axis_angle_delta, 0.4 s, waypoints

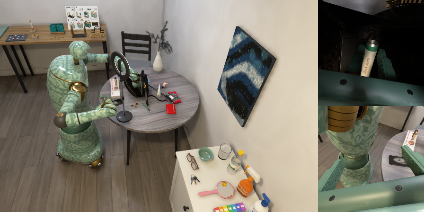R 253 -351 295, -30 88 -37, 86 42 30, 110. L 664 47 28, 41 -2 -91, 91 -8 41, 25. Base. Camera 279 -1529 1306, 25 69 -68, 95 -29 5

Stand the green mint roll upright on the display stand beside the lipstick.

left position: 0.2 0.0 -0.3; rotation: -0.26 -0.95 -0.17 0.1; gripper: 2.3
base: 0.0 0.0 0.0
